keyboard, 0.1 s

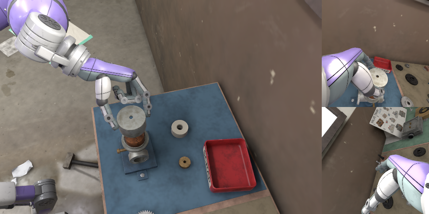R 17 341 -71, 74 29 61, 50 36 -79, 96, tips 15 -12 123, 21 106 124, 4 106 125, -13 107 122. L -58 452 271, 31 68 -66, -91 0 -42, 34, tips 15 -12 124, 15 -79 125, 6 -44 66, -10 -41 58. Camera 611, 0 84 55, 100 -1 0

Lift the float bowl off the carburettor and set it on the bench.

L> a5 f1 w18 q1 x15 middle 0 0 -1
